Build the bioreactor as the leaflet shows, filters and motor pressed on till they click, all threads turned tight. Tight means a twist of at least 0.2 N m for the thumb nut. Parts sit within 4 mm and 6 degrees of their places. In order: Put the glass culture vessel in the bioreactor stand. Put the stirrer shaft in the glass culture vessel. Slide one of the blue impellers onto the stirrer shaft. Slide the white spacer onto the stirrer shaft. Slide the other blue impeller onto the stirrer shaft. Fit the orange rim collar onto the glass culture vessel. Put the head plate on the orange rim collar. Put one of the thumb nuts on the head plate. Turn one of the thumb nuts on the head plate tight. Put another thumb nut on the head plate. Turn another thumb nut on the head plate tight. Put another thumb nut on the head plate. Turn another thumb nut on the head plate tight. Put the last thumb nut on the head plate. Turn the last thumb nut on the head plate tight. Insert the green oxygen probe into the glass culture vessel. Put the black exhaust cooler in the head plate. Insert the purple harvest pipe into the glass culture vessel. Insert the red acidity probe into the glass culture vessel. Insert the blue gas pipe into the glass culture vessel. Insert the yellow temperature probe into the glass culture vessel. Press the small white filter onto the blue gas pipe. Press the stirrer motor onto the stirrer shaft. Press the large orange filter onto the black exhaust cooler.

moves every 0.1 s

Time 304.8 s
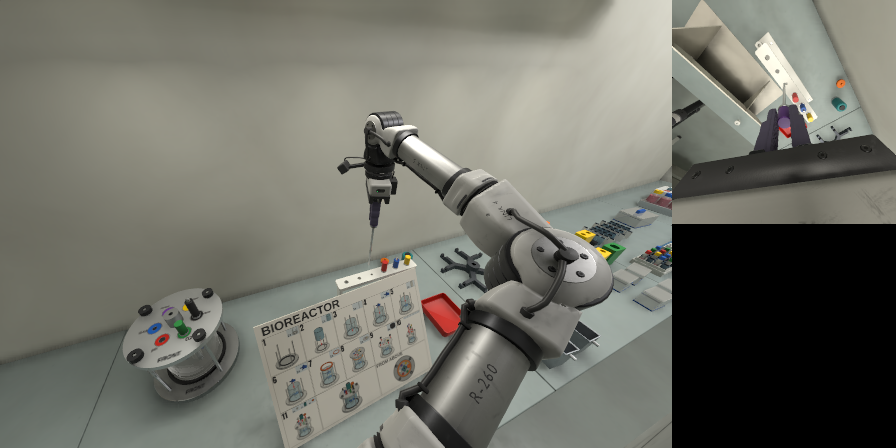C534 R518583372499600500505500600016e554551293

R448489486500506499500
R441496484500506500500
R438496484500506501500
R437496484500507501500
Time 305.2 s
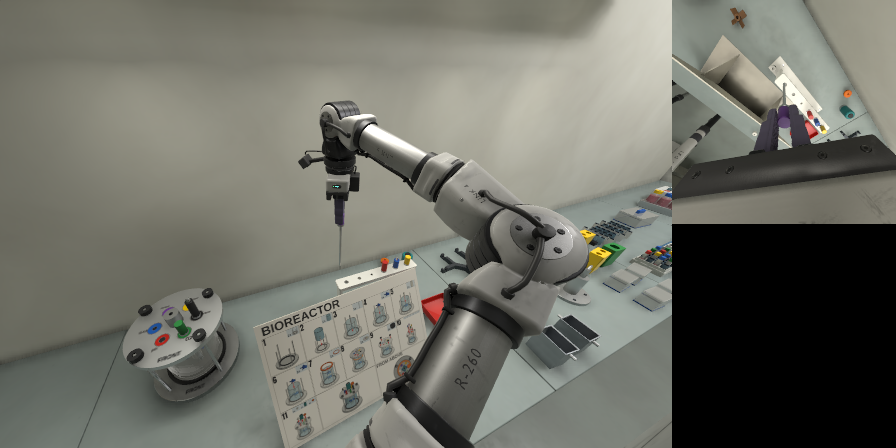C534 R494579365500600500514500599016e547546297

R438496483500507500500
R438497483500507500500e474493518
R437497483500507500500e471501524
R437497484500507501500
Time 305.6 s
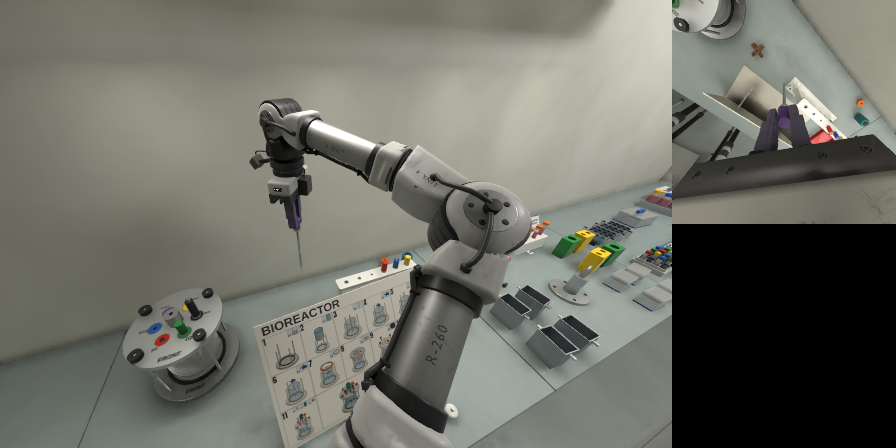C534 R467578358501600500525500597016e535543305

R437496484500507501500
R438495484500507500500e460501523
R438496484500506500500e456503523
R437497484500506500500
